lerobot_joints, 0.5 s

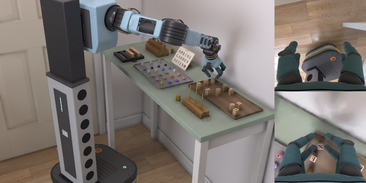R joints 62 99 -85 106 89 -39 88, 442 -489 877, 47 7 -88, 15 -99 0, 24, tips 19 -20 131, 19 20 131, -19 19 131, -19 -20 131. L joints 15 48 -102 63 -155 14 44, 145 377 465, 0 0 -100, 87 -49 0, 112, tips 19 66 131, 19 -66 131, -19 -66 131, -19 66 131. Torso joints 695. Base. Camera -977 -1303 1626, 64 61 -47, 69 -73 -1
{"right_j1.pos": 61.7, "right_j2.pos": 99.0, "right_j3.pos": -84.8, "right_j4.pos": 105.6, "right_j5.pos": 89.2, "right_j6.pos": -38.8, "right_j7.pos": 87.6, "right_grip.pos": 22, "right_thumb_x.pos": 18.6, "right_thumb_y.pos": -20.5, "right_thumb_z.pos": 131.1, "right_index_x.pos": 18.6, "right_index_y.pos": 20.2, "right_index_z.pos": 130.9, "right_middle_x.pos": -18.6, "right_middle_y.pos": 19.3, "right_middle_z.pos": 130.6, "right_ring_x.pos": -18.6, "right_ring_y.pos": -19.9, "right_ring_z.pos": 130.8, "left_j1.pos": 15.3, "left_j2.pos": 48.3, "left_j3.pos": -102.2, "left_j4.pos": 62.9, "left_j5.pos": -154.9, "left_j6.pos": 14.5, "left_j7.pos": 44.3, "left_grip.pos": 100, "left_thumb_x.pos": 18.5, "left_thumb_y.pos": 66.1, "left_thumb_z.pos": 131.0, "left_index_x.pos": 18.6, "left_index_y.pos": -66.1, "left_index_z.pos": 131.0, "left_middle_x.pos": -18.6, "left_middle_y.pos": -66.1, "left_middle_z.pos": 131.0, "left_ring_x.pos": -18.6, "left_ring_y.pos": 66.1, "left_ring_z.pos": 131.0, "t1.pos": 694.5, "forward.pos": 0.0, "left.pos": 0.0, "turn_left.pos": 0.0}

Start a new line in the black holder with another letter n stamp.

{"right_j1.pos": 60.9, "right_j2.pos": 98.1, "right_j3.pos": -85.6, "right_j4.pos": 104.8, "right_j5.pos": 88.5, "right_j6.pos": -37.2, "right_j7.pos": 87.9, "right_grip.pos": 20, "right_thumb_x.pos": 18.6, "right_thumb_y.pos": -18.0, "right_thumb_z.pos": 131.1, "right_index_x.pos": 18.6, "right_index_y.pos": 17.7, "right_index_z.pos": 130.9, "right_middle_x.pos": -18.6, "right_middle_y.pos": 17.4, "right_middle_z.pos": 130.7, "right_ring_x.pos": -18.6, "right_ring_y.pos": -18.1, "right_ring_z.pos": 130.9, "left_j1.pos": 15.3, "left_j2.pos": 48.3, "left_j3.pos": -102.2, "left_j4.pos": 62.9, "left_j5.pos": -154.9, "left_j6.pos": 14.5, "left_j7.pos": 44.3, "left_grip.pos": 100, "left_thumb_x.pos": 18.5, "left_thumb_y.pos": 66.1, "left_thumb_z.pos": 131.0, "left_index_x.pos": 18.6, "left_index_y.pos": -66.1, "left_index_z.pos": 131.0, "left_middle_x.pos": -18.6, "left_middle_y.pos": -66.1, "left_middle_z.pos": 131.0, "left_ring_x.pos": -18.6, "left_ring_y.pos": 66.1, "left_ring_z.pos": 131.0, "t1.pos": 694.5, "forward.pos": 0.0, "left.pos": -0.1, "turn_left.pos": 0.0}
